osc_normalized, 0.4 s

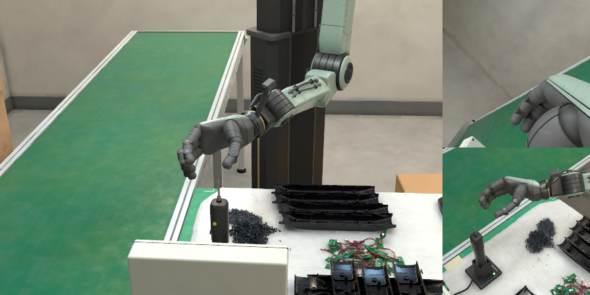R 295 -628 275, 68 -70 -21, -72 -70 0, 54, tips 19 19 149, 27 92 150, 5 93 150, -16 93 145. Camera 1210 -1303 824, -72 56 -42, 62 78 -3

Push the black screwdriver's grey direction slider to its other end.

[-0.001, 0.000, -0.223, 0.000, 0.000, 0.000, 0.06, 0.000, 0.000, 0.000, 0.000, 0.000, 0.000, 0.000, 0.000, 0.000, 0.000, 0.000, 0.000]
